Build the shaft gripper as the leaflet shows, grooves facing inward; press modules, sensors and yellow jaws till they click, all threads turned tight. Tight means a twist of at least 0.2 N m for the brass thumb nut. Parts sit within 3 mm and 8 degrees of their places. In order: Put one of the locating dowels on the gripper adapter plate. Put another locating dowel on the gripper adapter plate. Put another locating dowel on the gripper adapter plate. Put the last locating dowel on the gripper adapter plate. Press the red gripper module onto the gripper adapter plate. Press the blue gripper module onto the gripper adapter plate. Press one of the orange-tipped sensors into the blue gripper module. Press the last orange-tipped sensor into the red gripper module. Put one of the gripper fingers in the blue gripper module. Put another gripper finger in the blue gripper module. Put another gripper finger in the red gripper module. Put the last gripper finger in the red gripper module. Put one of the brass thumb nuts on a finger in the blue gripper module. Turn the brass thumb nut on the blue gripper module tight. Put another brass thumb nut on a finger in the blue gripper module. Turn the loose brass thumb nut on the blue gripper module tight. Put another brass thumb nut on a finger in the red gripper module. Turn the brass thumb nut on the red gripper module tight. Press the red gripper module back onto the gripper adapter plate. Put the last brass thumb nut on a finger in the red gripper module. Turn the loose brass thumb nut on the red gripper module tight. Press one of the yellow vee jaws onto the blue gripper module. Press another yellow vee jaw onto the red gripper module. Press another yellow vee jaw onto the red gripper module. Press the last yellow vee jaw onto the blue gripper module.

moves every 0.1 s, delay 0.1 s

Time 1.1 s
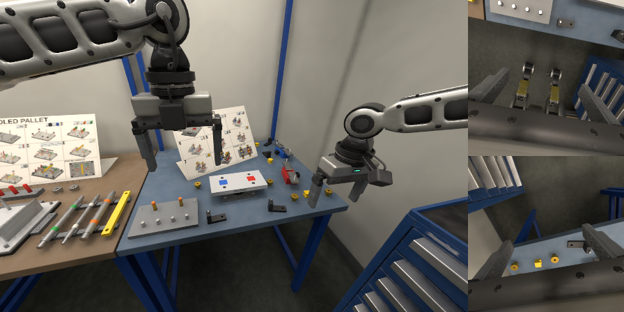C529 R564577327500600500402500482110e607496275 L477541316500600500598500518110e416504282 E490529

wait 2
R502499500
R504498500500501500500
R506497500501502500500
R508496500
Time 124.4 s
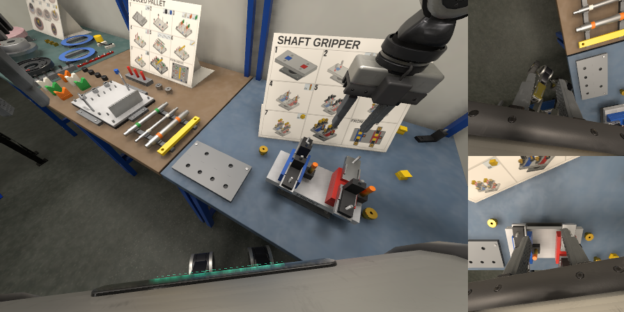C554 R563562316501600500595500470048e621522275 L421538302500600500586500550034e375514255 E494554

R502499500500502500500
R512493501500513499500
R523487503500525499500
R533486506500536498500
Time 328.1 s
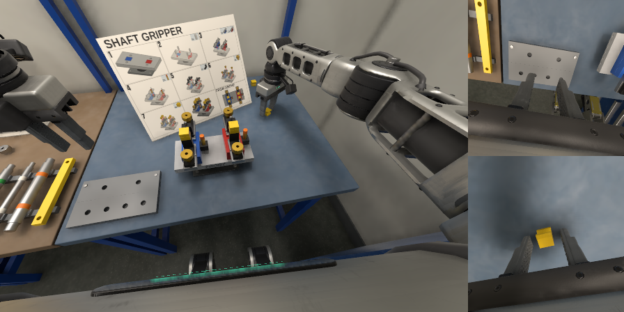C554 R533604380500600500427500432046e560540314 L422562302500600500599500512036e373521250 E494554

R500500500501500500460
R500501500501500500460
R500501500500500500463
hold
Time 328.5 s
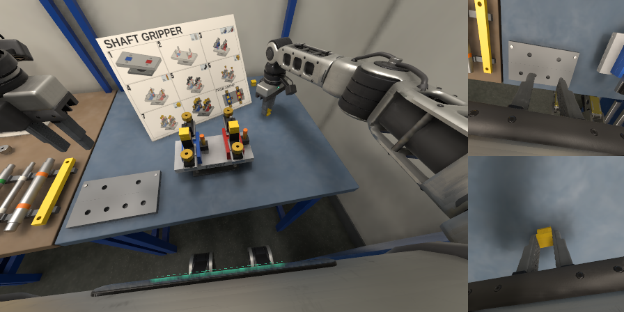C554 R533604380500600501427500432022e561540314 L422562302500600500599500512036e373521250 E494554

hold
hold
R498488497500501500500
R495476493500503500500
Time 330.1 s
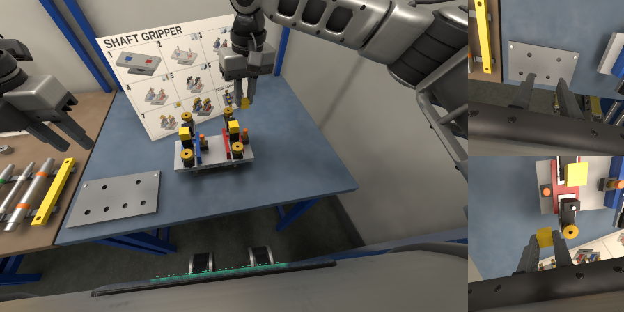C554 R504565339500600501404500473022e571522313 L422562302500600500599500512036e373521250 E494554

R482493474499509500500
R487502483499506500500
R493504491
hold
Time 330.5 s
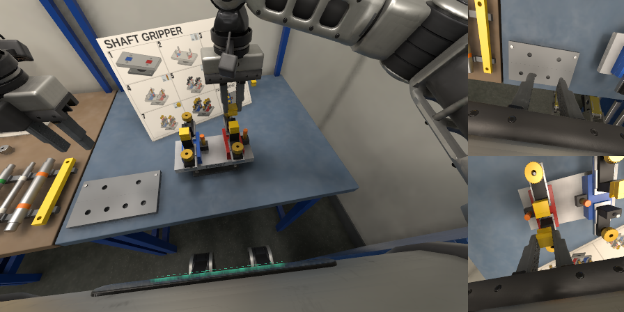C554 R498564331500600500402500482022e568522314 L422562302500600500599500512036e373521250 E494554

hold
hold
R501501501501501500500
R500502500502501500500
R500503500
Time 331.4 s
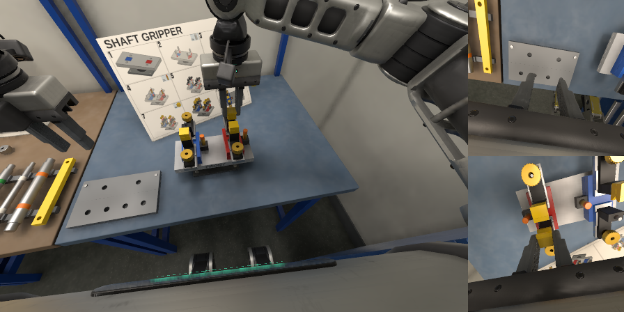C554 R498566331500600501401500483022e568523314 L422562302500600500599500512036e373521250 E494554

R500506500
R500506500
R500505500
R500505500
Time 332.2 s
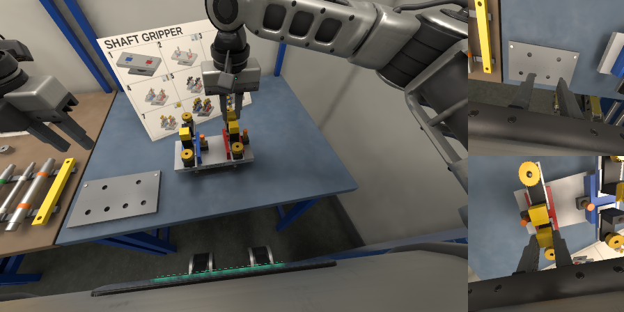C554 R498569331499600502401500483022e568525314 L422562302500600500599500512036e373521251 E494554

R501514500
R501516500
R500501500
hold
hold
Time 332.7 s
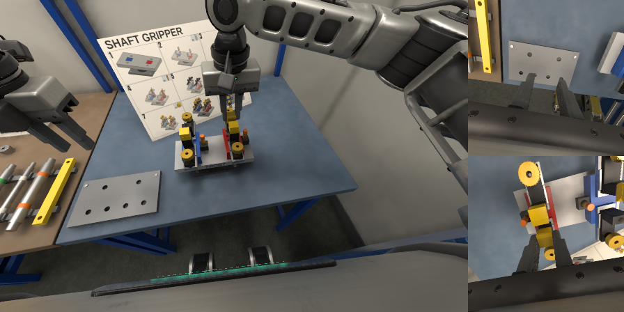C554 R498569331500600501401500483022e568525314 L422562302500600500599500512036e373521250 E494554

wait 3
R501499500
R501498500
hold
hold
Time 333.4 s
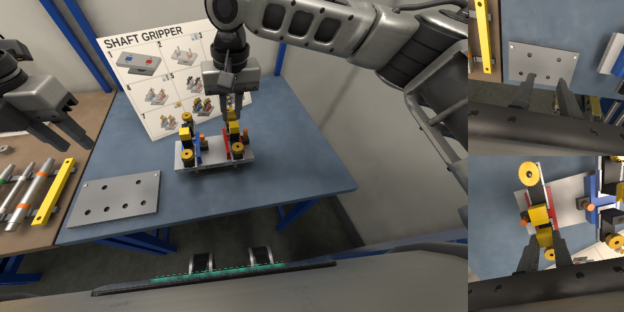C554 R498569331500600501401500483022e568525314 L422562302500600500599500512036e373521250 E494554

R500500500500500500500
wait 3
R501499500500500500511
R501498500501500500500
hold
hold
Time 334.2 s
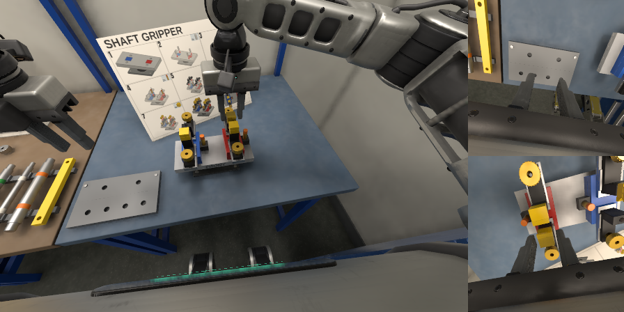C554 R498568331500600501401500483033e568524314 L422562302500600500599500512036e373521250 E494554

hold
hold
R500490500
R500480500
R499471499
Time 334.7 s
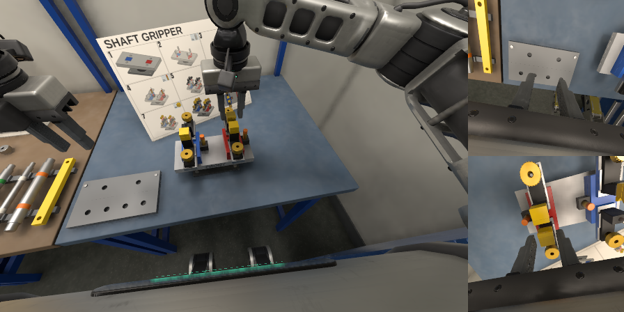C554 R498565331500600502401500483033e567522314 L422562302500600500599500512036e373521250 E494554

R500467499500500500513e498477498
R500470500e500471496
R500477500e500476496
R500488500e501486497
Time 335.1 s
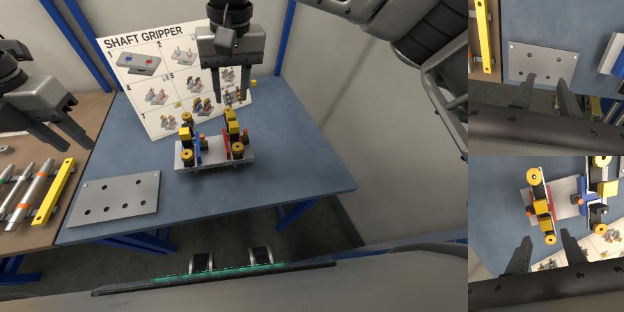C554 R498553331500600502401500483046e567512313 L422562302500600500599500512036e373521250 E494554

hold
R500500500
hold
hold
hold
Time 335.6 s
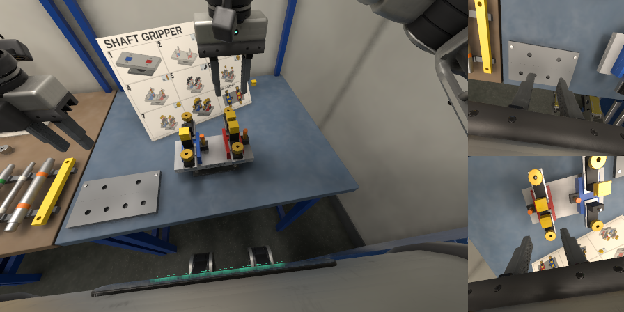C554 R498551331500600502401500483046e567511313 L422562302500600500599500512036e373521250 E494554

B501500503
B502500513
B505500527
R499500500 B508500541
L499501500 B510501553
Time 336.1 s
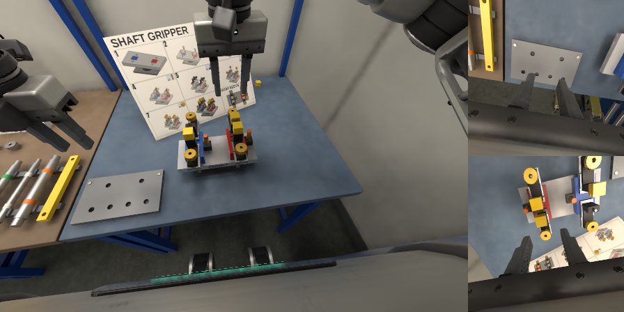C554 R498551331500600502401500483046e565511314 L422562302500600500599500512036e372521249 E494554

R499500500 B512501563
L499500499 B513501570
R499500500 B514501573
B514501574
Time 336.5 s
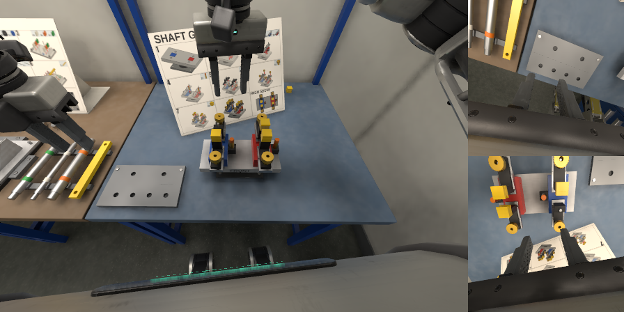C554 R498551331500600501401500483046e564511315 L421562301500600500599500512036e372521247 E494554

B514501572
B512501568
B511500560
B509500550
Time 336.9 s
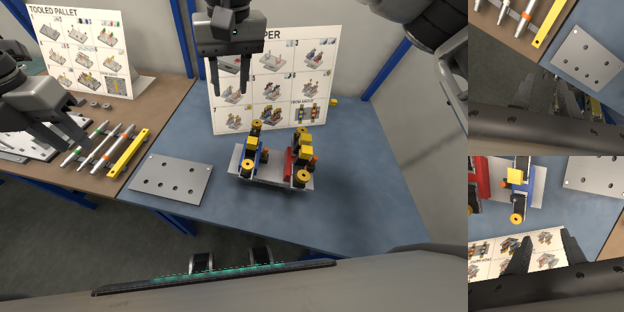C554 R498551331500600501401500483046e565511314 L422562301500600500599500512036e372521248 E494554

R501500500 B507500537
B504500524
hold
R502500500 L501500501
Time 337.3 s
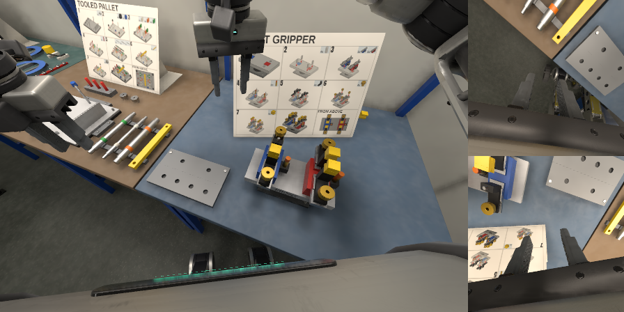C554 R498551331500600501401500483046e567511313 L422562302500600500599500511036e373521250 E494554

L501500501
hold
hold
R513493502501502500500
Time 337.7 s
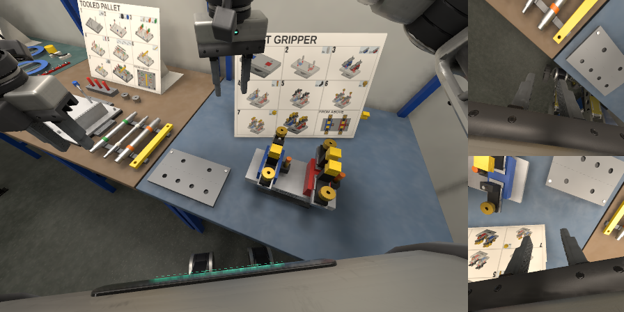C554 R498551331500600502401500483046e567511313 L422562302500600500599500512036e373521250 E494554

R527487505502504500500
R540483507502505501500e535488488
R547484508502506501500e541486483
R552488509502507501500e544494481
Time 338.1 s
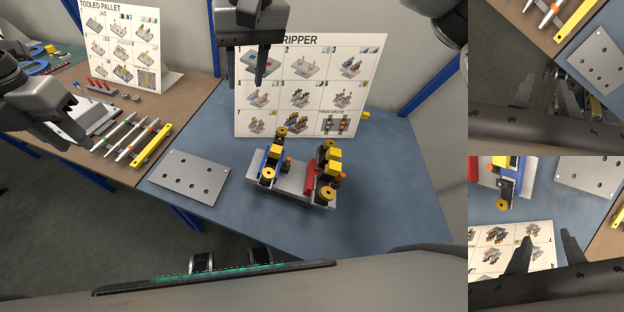C554 R511545333499600504401500489046e581507308 L422562302500600500599500512036e373521250 E494554

R554496510502507501500e542503481
R555502510502507501500e542508479
R555506510502506501500
R555509510502506501500
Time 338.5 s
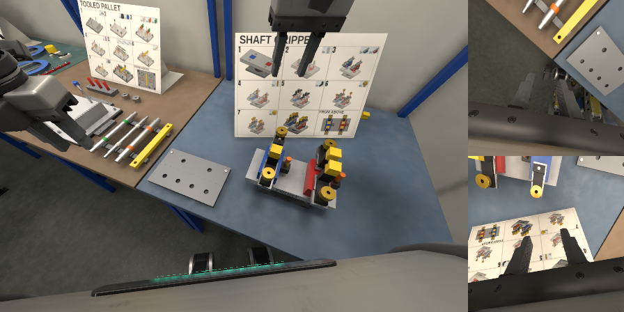C554 R531544337498600507400498498046e595508301 L422562302500600500599500512036e373521250 E494554

R554511509502507501500
R554513509502507501500
R554514510502507501500
R553516509501507502500
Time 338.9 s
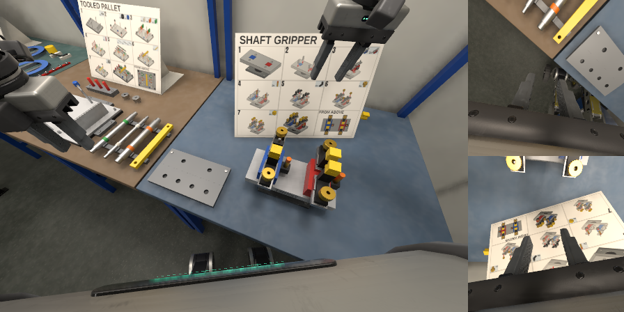C554 R555548341496599511400496508046e609515290 L422562302500600500599500512036e373521250 E494554

R553517509501507502500
R553518509502506501500e518509474
R552518509502506501500
R551519509502507501500
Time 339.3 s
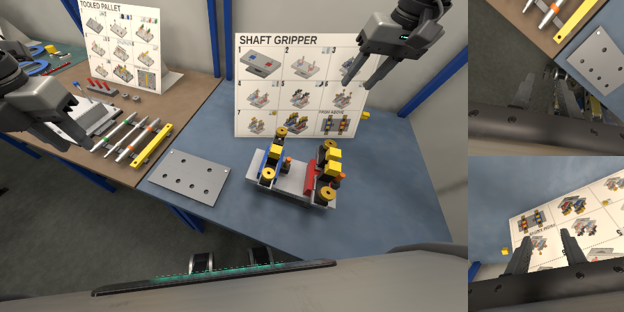C554 R581557345495599514402492518046e620521276 L422562302500600500599500512036e373521250 E494554

R551520509502507501500
R551521511503506501500
R550522514503507502500
R547524519503507502500
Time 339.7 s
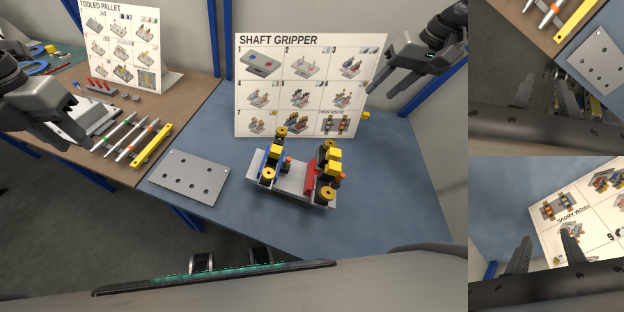C554 R600564349494598517404490526046e623524271 L422562302500600500599500512036e373521250 E494554

R542527525503507501500
R535531531503507499500
R529534534503506496500
R523536533502504493500
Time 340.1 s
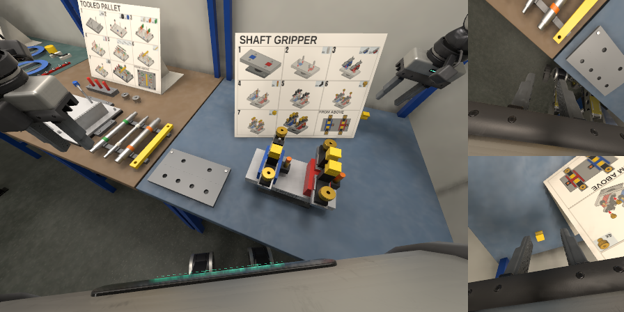C554 R619576359494598521408487536046e621526275 L422562302500600500599500512036e373521250 E494554

R518536529501502490500
R512531523501501490500
R507524517501501492500
R503513509
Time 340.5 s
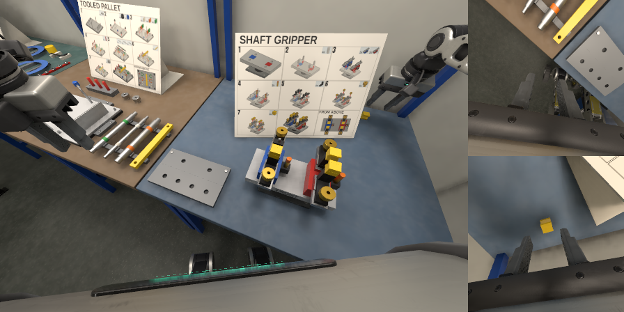C554 R628591371506597523408497539046e613531287 L422562302500600500599500512036e373521250 E494554

hold
hold
hold
R499507503501498499500e498499504
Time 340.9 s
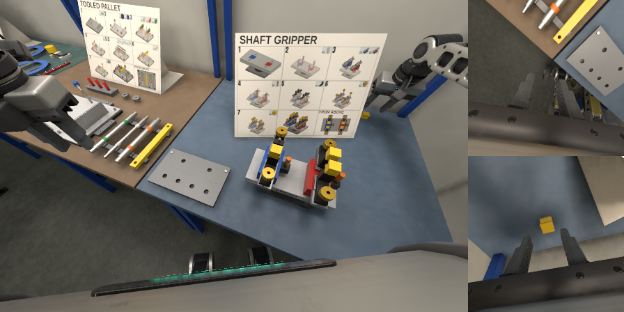C554 R629594373510597523408500540046e611533289 L422562302500600500599500512036e373521250 E494554

R499515505501497499500
R498519505
R499519504500499500500
R500514503500499500500
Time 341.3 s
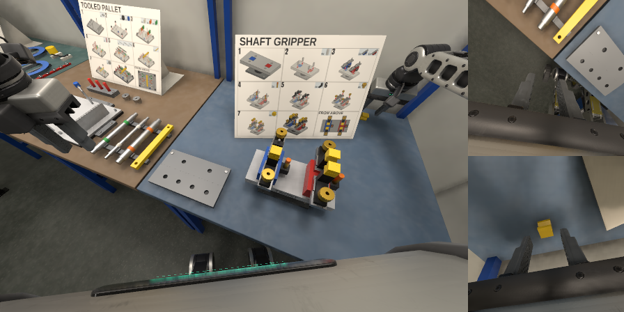C554 R628600374510597524407500538046e609535291 L422563302500600500599500512036e373521250 E494554

R500510502
R500506501
hold
hold
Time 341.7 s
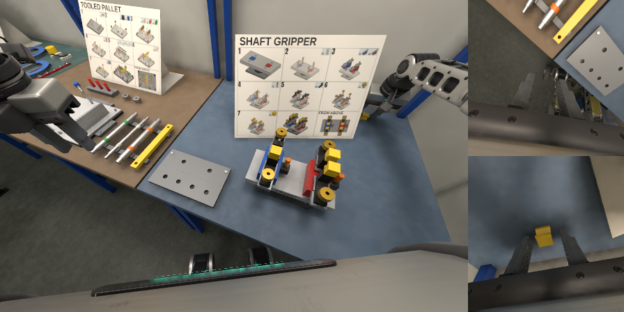C554 R628605375510597524407500537046e607537293 L422563302500600500599500512036e373521250 E494554

R501499500500500500460
R501500500500500500460
R500500500500500500463
hold
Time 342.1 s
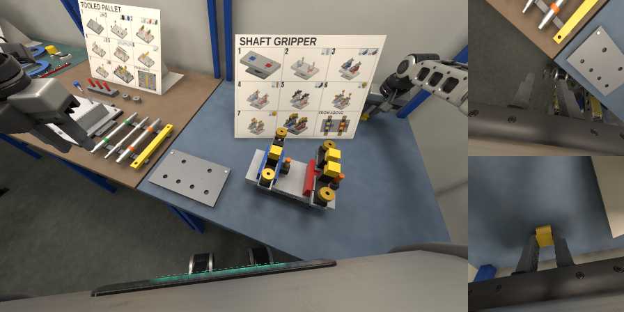C554 R628605375510597524407500537022e607537293 L422563302500600500599500512036e373521250 E494554

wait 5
R501501500
hold
hold
R500489493
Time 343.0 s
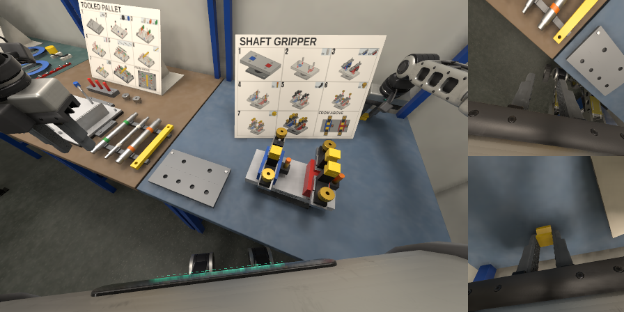C554 R628605375510597524407500537022e607538293 L422563302500600500599500512036e373521250 E494554

R500477485501501499500
R498467476
R493463471501501499500
R483464468500501499500
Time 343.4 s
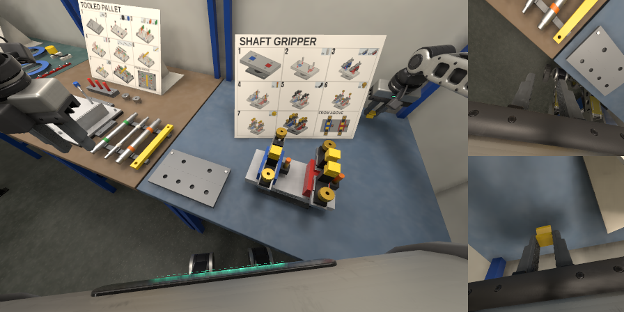C554 R628595368512596525407501538022e618531280 L422563302500600500599500512036e373521250 E494554

R473468467
R465473470
R460476472
R456478475
